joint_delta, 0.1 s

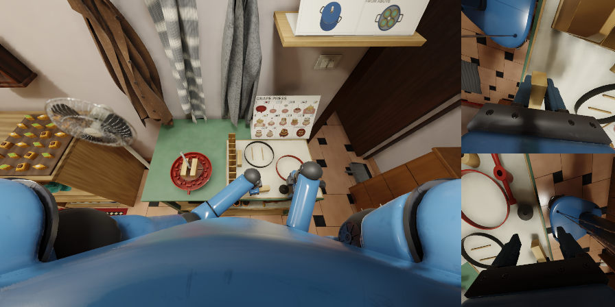R joints 19 -15 124 0 -109 -106, 321 -300 176, 0 0 -100, -100 6 0, 74. L joints -50 8 82 4 -83 -32, 341 -126 78, 2 -14 -99, 99 13 0, 29. Torso joints 787. Base. Head 0 61. Camera 96 -1 936, 49 0 -87, 0 -100 0

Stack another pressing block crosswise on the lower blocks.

R499500500500500500500 L524487604486411587488 B500500500
